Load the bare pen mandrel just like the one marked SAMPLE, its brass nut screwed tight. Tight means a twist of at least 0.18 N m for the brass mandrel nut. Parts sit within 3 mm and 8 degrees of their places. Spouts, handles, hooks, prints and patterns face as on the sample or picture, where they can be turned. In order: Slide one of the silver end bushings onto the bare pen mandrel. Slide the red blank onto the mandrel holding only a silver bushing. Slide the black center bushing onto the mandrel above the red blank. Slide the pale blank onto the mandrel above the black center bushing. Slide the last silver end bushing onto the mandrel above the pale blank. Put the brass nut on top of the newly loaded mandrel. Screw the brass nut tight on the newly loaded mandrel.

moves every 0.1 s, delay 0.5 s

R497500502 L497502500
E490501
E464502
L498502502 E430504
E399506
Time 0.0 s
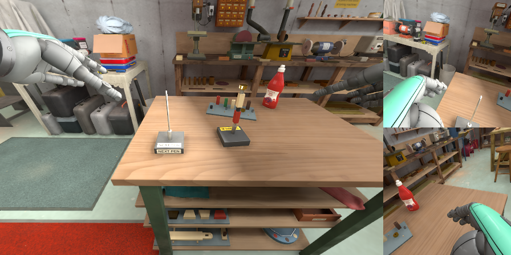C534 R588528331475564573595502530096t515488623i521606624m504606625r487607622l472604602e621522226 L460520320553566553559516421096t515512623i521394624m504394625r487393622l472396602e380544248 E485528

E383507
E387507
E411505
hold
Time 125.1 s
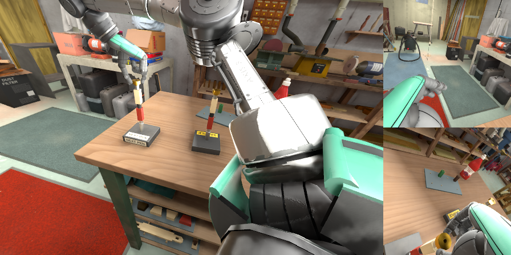C534 R457538375501600501590498544013t514527624i515566625m506544566r490541559l479541554e509497324 L416520278511566575595515473096t515512623i521394624m504394625r487393622l472396602e396542176 E448530

R501500500499469500500t500498500i500502500
R501500500499453500500t500498500i500503500
R501499500499444500500e558506518
R501499500500442501500i500502500m500500504r500499503l500499502e559520522
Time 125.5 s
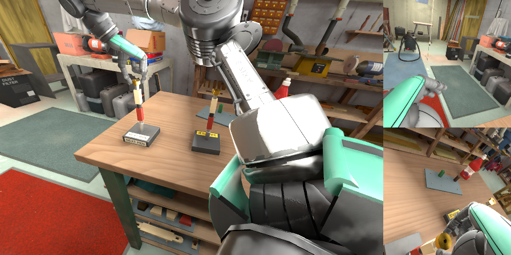C534 R457538375501600501589498545013t514526624i515566625m506544566r490541559l479541554e509497324 L416520278511566575595515473096t515512623i521394624m504394625r487393622l472396602e396542176 E448530

R501499501500442501500m500500506r500499505l500498503
R500500501500442501500m500500506e550534518
R500499501500443500500m500499503r500500504l501499503
R501500501500443500500m500500502l500500502
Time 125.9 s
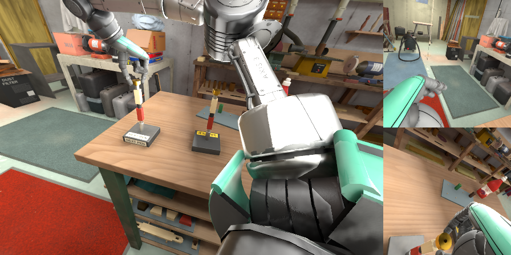C534 R458538375502600500565499576017t514524624i515568625m506544566r490541559l479541554e521494327 L416521278511566575595515473096t515512623i521394624m504394625r487393622l472396602e396542176 E448530

R501500500499442500500m500500502
R500501501499442501500l500500501
R500501502499442501500e505513503
R499501501499443501500
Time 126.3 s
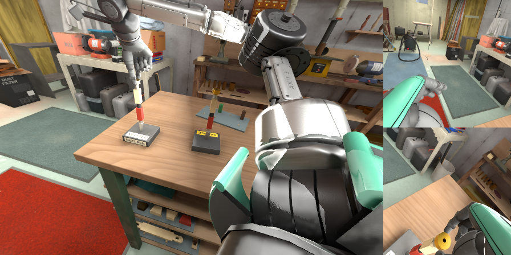C534 R457538375502600500488500599018t514524624i515570626m506544572r490540563l479539557e543504334 L416520278511566575595515473096t515512623i521394624m504394625r487393622l472396602e396542176 E448530

R499499500499442500500
R498500500499442500500
R498500500499442500500
R498501500499444500500e439494499
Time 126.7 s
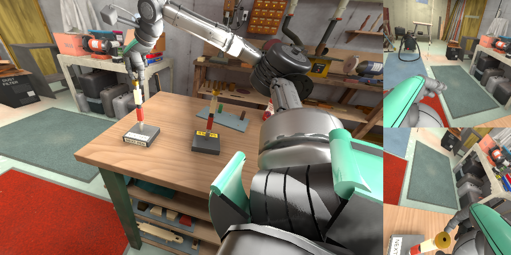C534 R457539375503600501420502560018t514523624i515571626m507543574r490540566l478539559e553515338 L416521278511566575595515473096t515512623i521394624m504394625r487393622l472396602e396542176 E448530

R499500499499451500500
R499499499500460500500
R500500499500471500500
R500500499500484499500
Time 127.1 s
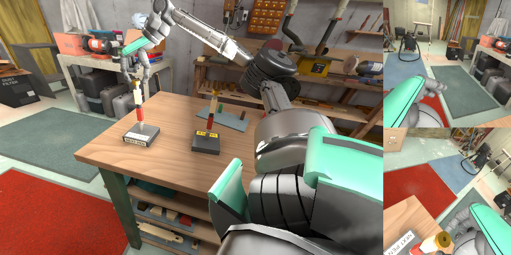C534 R457539375503600501401503484018t514523624i515571626m507543574r490540566l479539559e545517339 L416520278511566575595516473096t515512623i521394624m504394625r487393622l472396602e396542176 E448530

hold
hold
R501500500
Rt501501500i500498500
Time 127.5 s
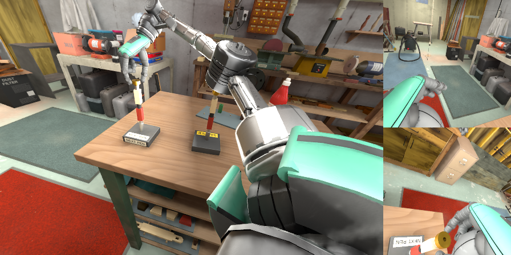C534 R457538375501600501434502425018t514523624i515571626m507543574r490540566l479539559e522515338 L416521278511566575595515473096t515512623i521394624m504394625r487393622l472396602e396542176 E448530

R500500500501501500500t501504500i500495500
R500500500501502500500
R500500500500505500500t500504501
R501500500500507500500t500503500i500500499
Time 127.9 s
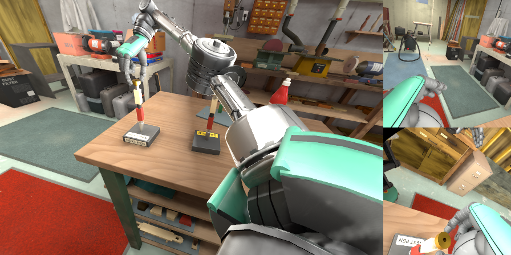C534 R456538375502600501446502416018t514523624i515571626m507543574r490540566l479539559e512515335 L416520278511566575595515473096t515512623i521394624m504394625r487393622l472396602e396542176 E448530

R501499500500511500500t500504500
R501499500500516500500t500502499i500496499
R501499501500529501500t501504499i500493499m500500498r500500498l500501499e547500508
R502499500500543501500m500500497r500500497l501501498
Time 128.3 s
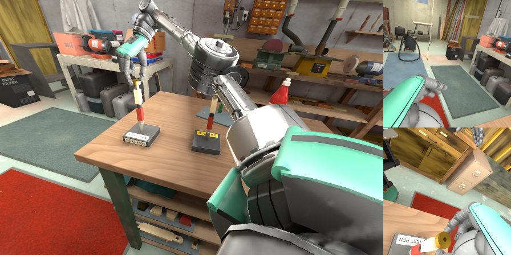C534 R456538375502600502445503417014t515526624i515568626m507543574r490540566l479539559e514515336 L416521278511566575595515473096t515512623i521394624m504394625r487393622l472396602e396542176 E448530

R503499499500552501500m500500497
R503499499500554501500m500500497r500500497l500500498
R502500500500554501500t501504499i501494499m500500497l500500498e542499495
R501500500500553500500t501504499i501493499m500500497r500501498
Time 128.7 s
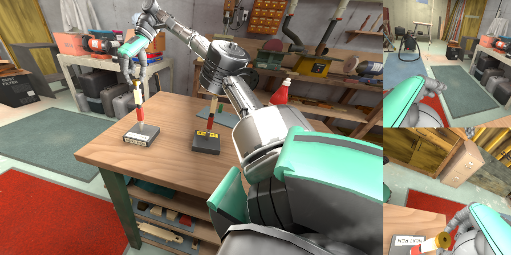C534 R457539375503600502433503426012t514528624i515568625m507543574r490540566l479539559e522515338 L416521278511566575595515473096t515512623i521394624m504394625r487393622l472396602e396542176 E448530

R501500500501553500500m500500497r500501498l500501498
R501500500501554500500
R501500500501554500500r499501498
R501500500500554500500e487481496
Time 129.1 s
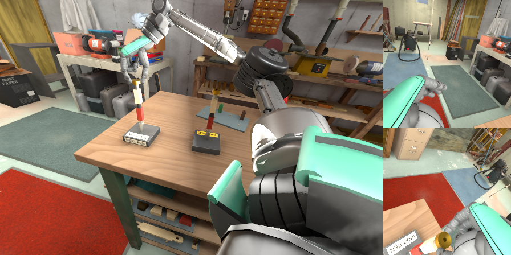C534 R457539375503600501402503483012t515529624i515567625m507543571r490541563l479539557e545516339 L416520278511566575595515473096t515512623i521394624m504394625r487393622l472396602e396542176 E448530

R500500499500554500500
R500500499501554500500
R499500499501553500500e461476493
R499500499500553500500
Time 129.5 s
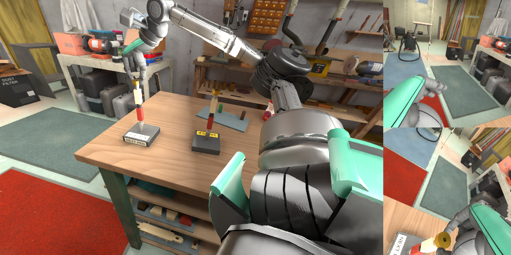C534 R457539375503600500416502554012t515529624i515567626m507544567r490541560l478540555e554515337 L416520278511566575595515473096t515512623i521394624m504394625r487393622l472396602e396542176 E448530

R498499499500554500500
R498500499500553500500
R498500500500549499500t503506499i500496499m500501499l501500499e450495489
R498501500499542499500e456496487
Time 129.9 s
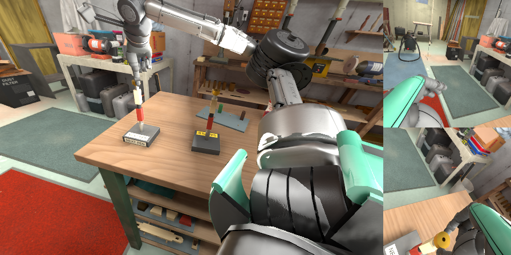C534 R458539375502600500476500597011t514528624i515566626m507543567r490542559l478540554e546507336 L416521278511566575595515473096t515512623i521394624m504394625r487393622l472396602e396542176 E448530

R498500500499527500500
Rt505506499
hold
hold
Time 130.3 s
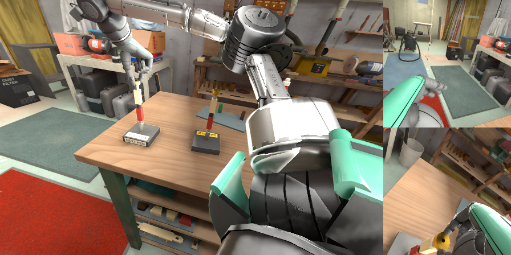C534 R458538375501600501548498588011t513527624i515565625m507543567r490542559l478540554e528501333 L416520278511566575595515473096t515512623i521394624m504394625r487393622l472396602e396542176 E448530

R499501501499512500500e485493489
R498501501500522500500e474489480
R498500501500518501500
hold
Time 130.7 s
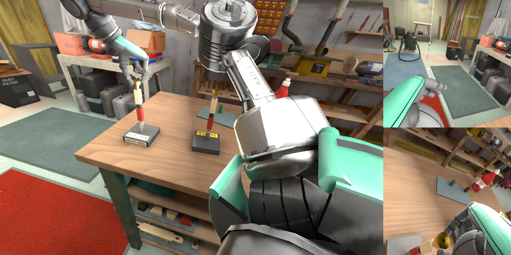C534 R458538375502600501579498562012t513528624i515565625m507544566r490542559l479540553e516500329 L416521278511566575595515473096t515512623i521394624m504394625r487393622l472396602e396542176 E448530

R500500501499501501500
R500500501
hold
Rt501504500i500498500
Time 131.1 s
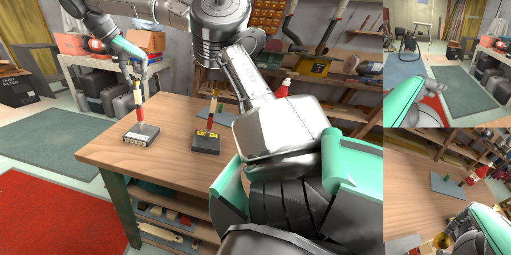C534 R458538375502600501587497550012t514527624i515564625m507544566r490542559l479540553e511498326 L416520278511566575595516473096t515512623i521394624m504394625r487393622l472396602e396542176 E448530

R499501501499499500500t500501500i500501500
R499501501499495500500t500499500
R499501501499490500500t500498500i500502500
R500500501499477501500t501498500i500502500e522489502
